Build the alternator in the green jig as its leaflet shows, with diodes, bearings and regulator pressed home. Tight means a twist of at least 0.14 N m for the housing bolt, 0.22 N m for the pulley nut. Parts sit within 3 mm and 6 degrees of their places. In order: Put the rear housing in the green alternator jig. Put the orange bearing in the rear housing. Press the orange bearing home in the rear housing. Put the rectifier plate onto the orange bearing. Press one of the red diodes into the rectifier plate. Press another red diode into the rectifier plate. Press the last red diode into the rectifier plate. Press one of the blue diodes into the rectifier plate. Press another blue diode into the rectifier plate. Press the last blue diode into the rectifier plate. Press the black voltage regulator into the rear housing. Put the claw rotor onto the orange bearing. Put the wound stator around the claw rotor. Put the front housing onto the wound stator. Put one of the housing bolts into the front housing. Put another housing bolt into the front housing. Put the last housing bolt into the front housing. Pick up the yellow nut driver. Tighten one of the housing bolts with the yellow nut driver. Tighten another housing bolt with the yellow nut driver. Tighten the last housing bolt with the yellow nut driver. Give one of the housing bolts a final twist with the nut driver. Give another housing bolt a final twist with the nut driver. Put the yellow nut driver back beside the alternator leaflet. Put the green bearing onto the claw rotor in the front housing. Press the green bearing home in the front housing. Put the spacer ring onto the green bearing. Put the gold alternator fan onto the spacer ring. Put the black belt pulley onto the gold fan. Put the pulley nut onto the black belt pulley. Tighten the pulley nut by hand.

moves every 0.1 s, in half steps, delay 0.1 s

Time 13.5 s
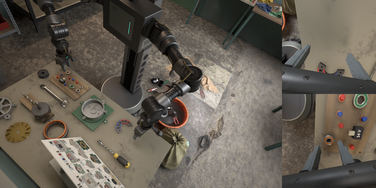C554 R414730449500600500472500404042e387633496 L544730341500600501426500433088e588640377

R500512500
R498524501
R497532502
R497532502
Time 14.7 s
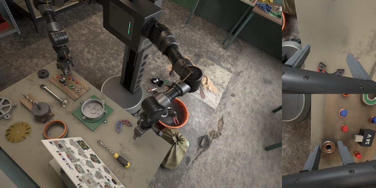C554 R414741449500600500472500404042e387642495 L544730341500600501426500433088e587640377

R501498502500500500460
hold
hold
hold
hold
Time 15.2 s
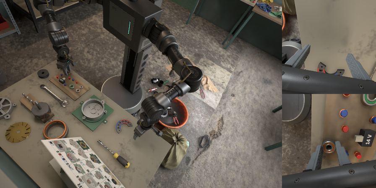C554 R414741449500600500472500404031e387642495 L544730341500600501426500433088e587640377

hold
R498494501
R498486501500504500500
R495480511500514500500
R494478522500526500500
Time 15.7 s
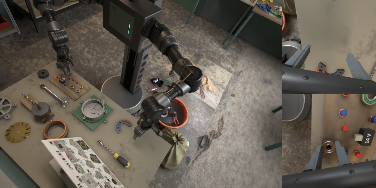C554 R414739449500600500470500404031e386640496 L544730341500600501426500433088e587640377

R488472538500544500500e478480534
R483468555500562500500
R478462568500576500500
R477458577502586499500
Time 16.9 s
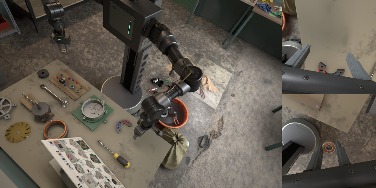C554 R404721481500600499400500502031e372627527 L544730341500600501426500433088e587639377

hold
hold
hold
B500500503
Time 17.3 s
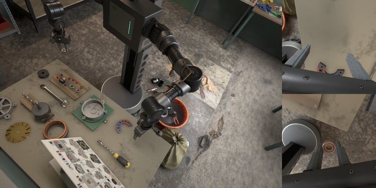C554 R404721481500600499400500503031e372627527 L544730341500600501426500433088e587639377

B499500513
B497500528
L506500501 B496500542
B495500553
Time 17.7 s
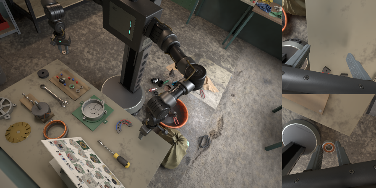C554 R408721473501600499400501495031e373627517 L558730344500600501431500427088e599639383

R503498498 L506500501 B494500562
B493500569
B493500571
B492500572
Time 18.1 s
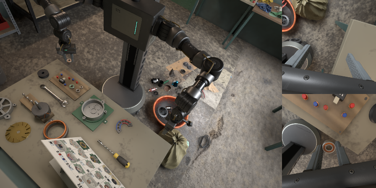C554 R422721453500600500403500475031e379627489 L596730358500600501448500415088e628640405

L501500502 B493500569
B494500564
B494500556
B495500545
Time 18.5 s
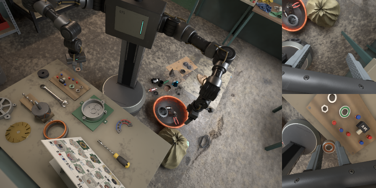C554 R440721438500600500410500457031e390627465 L629730378499600500465500406088e651640430

L497498500 B497500532
R497500502 L496498498 B498500517
L495498496 B502500508
L493498498 B513500512
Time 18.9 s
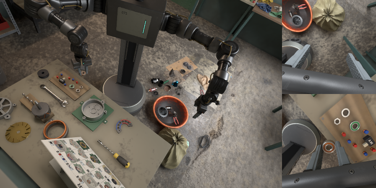C554 R446720433500600499413500450031e395627456 L639730386499600500472500404088e657640439

B528501524
L504506495 B542501536
B551502544
B555502549
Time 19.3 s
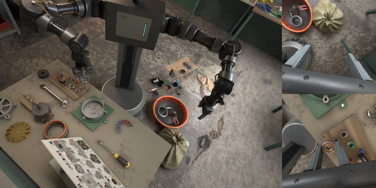C554 R454721409501600500419500442031e401627427 L651730382499600500482500402088e663640437

B556502551
B550502546
B541501538
B528501525
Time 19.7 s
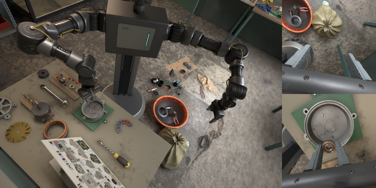C554 R469721378500600500427500431031e414627389 L667731379499600500496500400088e672640436

B512500512
R496496508 L496494505
L495492506
hold
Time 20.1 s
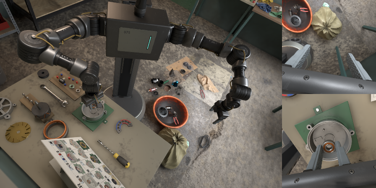C554 R471720375501600500429500430031e416627384 L669730379499600500498500400088e673640436

hold
hold
hold
hold
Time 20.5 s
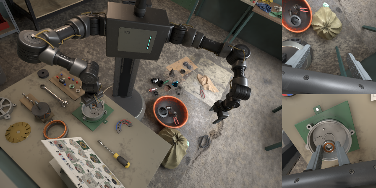C554 R471721375500600500429500430031e416627384 L670730379499600500498500400088e673640436

hold
hold
hold
R500508500
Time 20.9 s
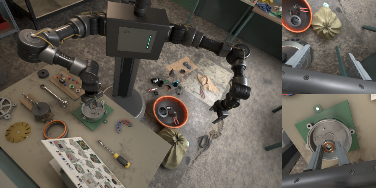C554 R471721375501600500429500430031e416627384 L670730379499600500498500400088e673640436

R498518504
R495532506500502500500
R493544508
R495544506500502500500
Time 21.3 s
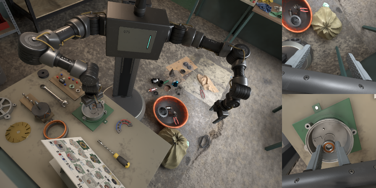C554 R470727376500600500428500430031e416632383 L670730379499600500498500400088e673640436

R496534505
R500522503
R498516501
R500510500
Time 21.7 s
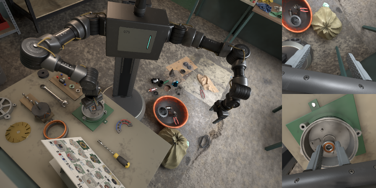C554 R470732377500600500428500431031e416636382 L670730379499600500498500400088e673640436

R500506500
hold
hold
hold
R498504501
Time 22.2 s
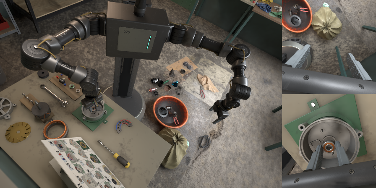C554 R470733377501600500428500431031e416637382 L670730379499600500498500400088e673640436

R498510501
R498516501
R498518501498500501500
R498516501
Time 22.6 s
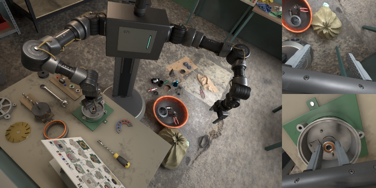C554 R470737377500600499428500431031e416639382 L670730379499600500498500400088e673640436

R500512500
R500510500
R500510500
R498510501
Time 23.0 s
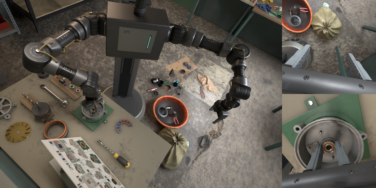C554 R470739377500600499428499431031e416641381 L670730379499600500498500400088e673640436

hold
R500504500
hold
R500502500
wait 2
R500502500500500500510
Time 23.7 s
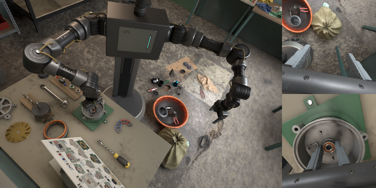C554 R469739377500600499428499431031e416641381 L670730379499600500498500400088e673640436

R500502500500500500505
hold
hold
hold
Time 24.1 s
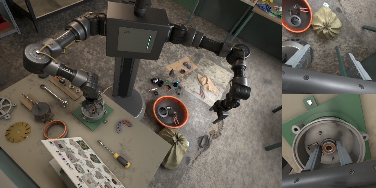C554 R470739377500600499428499431036e416642381 L670730379499600500498500400088e673640436

hold
R500498500
R500494500
R498488501
R500486503501500502500
R500490500
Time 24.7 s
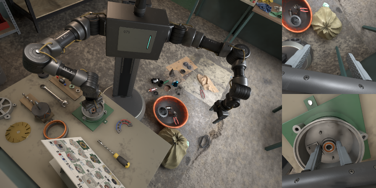C554 R469738377500600499428500431036e416640381 L670730379499600500498500400088e673640436

R500496500
hold
R500500500500500500476
hold
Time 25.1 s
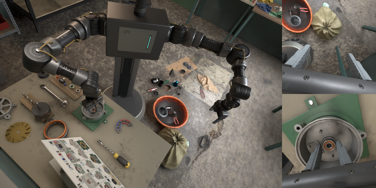C554 R469737377499600500428499431036e416640381 L670730379499600500498500400088e673640436

hold
hold
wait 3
R498502501
R500506500
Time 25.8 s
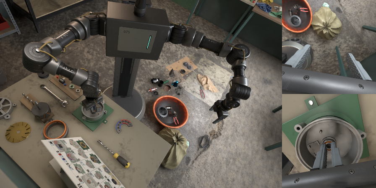C554 R470737377499600500428499431012e417640381 L670730379499600500498500400088e673640436

R500510500
R500516500
R498520501e503508498
R498526501
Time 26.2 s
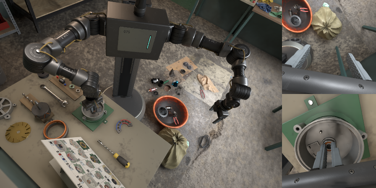C554 R470738377499600499428499431012e417640381 L670730379499600500498500400088e673640436

R497528500
R497530500
hold
hold
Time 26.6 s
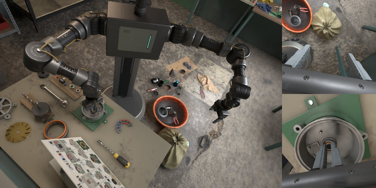C554 R470738377499600499428499430012e417640381 L670730380499600500498500400088e673640436

R497524500
R497516500
R497508500
R498500501
R498488501
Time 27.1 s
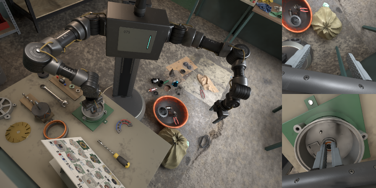C554 R470738377500600500428500430012e417640381 L670730379499600500498500400088e673640436

R500474500
R503456498
R510446497500502500506
R526456488500504500500
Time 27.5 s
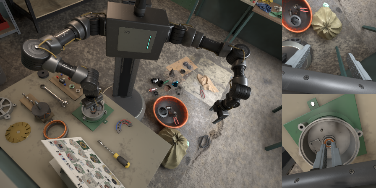C554 R470730377499600500428499431016e417634382 L670730379499600500498500400088e673640436

R546474479500504500500
R572488467500506500500
R592494460500510500500e591492468
R603498454500512500500e604496469
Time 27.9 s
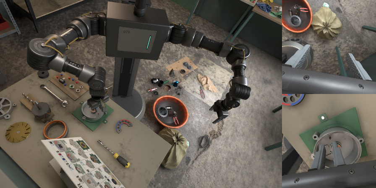C554 R486726369499600500424499435018e430632377 L669730379499600500498500400088e673640436

R605496453500510500500e605502475
R605496453500510500500e605506480
R602496453499510498500e601502488
R594498456499510498500
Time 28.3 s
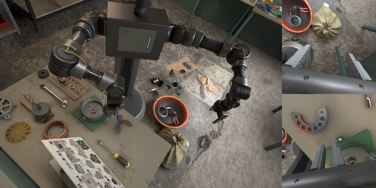C554 R505726361499600500420500440018e452632373 L670730379499600500498500400088e673640436

R586498462499510498500
R562502472
R541508482498504501500
R517514490
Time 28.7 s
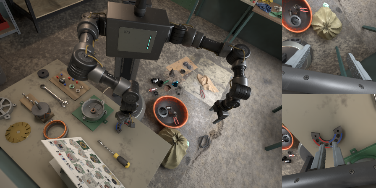C554 R519726354499600500417500445018e466634373 L670730379499600500498500400088e673640436

R505516496
R499510498499500498500
hold
R498500501
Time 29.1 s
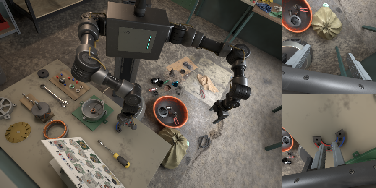C554 R520728354499600500417499445018e468635373 L670730379499600500498500400088e673640436

hold
hold
R500508500
R500518500
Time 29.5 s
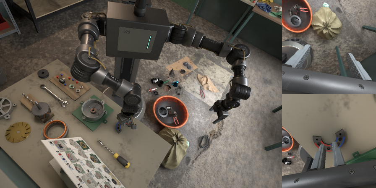C554 R520729354499600500417499445018e467636373 L670730379499600500498500400088e673640436

R501534502
R501548502
R500550500
R498546501
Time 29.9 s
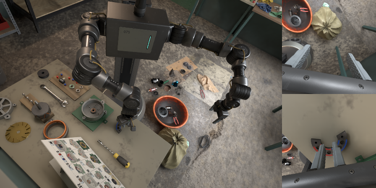C554 R520737354499600500417499445018e469642372 L670730379499600500498500400088e673640436

R498536501
R500526500
R500518500
R501514502500498500522
